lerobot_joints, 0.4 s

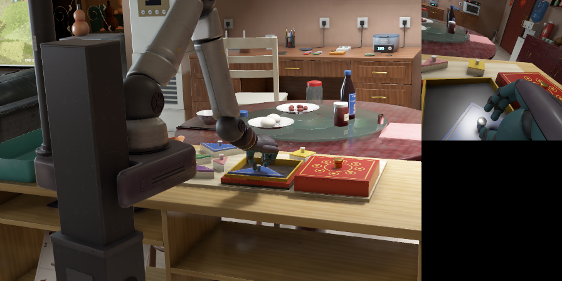R joints -7 52 -12 121 -6 -49 40, 558 0 74, 36 27 -89, 89 -40 24, 21, tips 15 29 124, 24 68 126, 6 60 124, -10 42 57, -22 41 51. Torso joints 760. Base. Camera -996 -1001 639, 77 58 -26, 59 -80 -5
{"j1.pos": -6.8, "j2.pos": 52.2, "j3.pos": -12.0, "j4.pos": 121.5, "j5.pos": -6.2, "j6.pos": -48.9, "j7.pos": 40.4, "grip.pos": 21, "thumb_x.pos": 15.4, "thumb_y.pos": 28.6, "thumb_z.pos": 124.3, "index_x.pos": 24.0, "index_y.pos": 67.9, "index_z.pos": 125.6, "middle_x.pos": 6.2, "middle_y.pos": 60.3, "middle_z.pos": 123.5, "ring_x.pos": -10.3, "ring_y.pos": 42.3, "ring_z.pos": 57.2, "little_x.pos": -22.0, "little_y.pos": 41.1, "little_z.pos": 51.3, "t1.pos": 759.6, "forward.pos": 0.0, "left.pos": 0.0, "turn_left.pos": 0.0}

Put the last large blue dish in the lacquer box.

{"j1.pos": -19.1, "j2.pos": 46.4, "j3.pos": -14.1, "j4.pos": 117.4, "j5.pos": 11.2, "j6.pos": -35.9, "j7.pos": 34.7, "grip.pos": 44, "thumb_x.pos": 15.5, "thumb_y.pos": 18.1, "thumb_z.pos": 124.2, "index_x.pos": 24.0, "index_y.pos": 75.4, "index_z.pos": 125.5, "middle_x.pos": 6.2, "middle_y.pos": 75.3, "middle_z.pos": 125.4, "ring_x.pos": -10.3, "ring_y.pos": 39.7, "ring_z.pos": 63.8, "little_x.pos": -20.7, "little_y.pos": 38.6, "little_z.pos": 58.5, "t1.pos": 759.5, "forward.pos": 0.1, "left.pos": 0.0, "turn_left.pos": 0.0}
